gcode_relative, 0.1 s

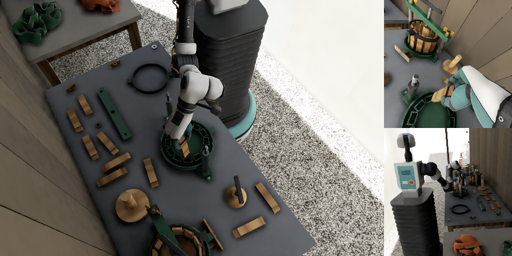R 543 -415 189, 10 7 -99, 44 -90 -1, 13, tips 15 27 124, 15 64 125, 6 45 63, -11 43 56, -22 42 51. Base. Camera 974 -546 1104, -45 17 -87, 37 93 -1

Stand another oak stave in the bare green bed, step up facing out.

G91 G1 X4.7 Y9.0 Z-1.0 A-0.9 B1.3 C-3.4 S0.0
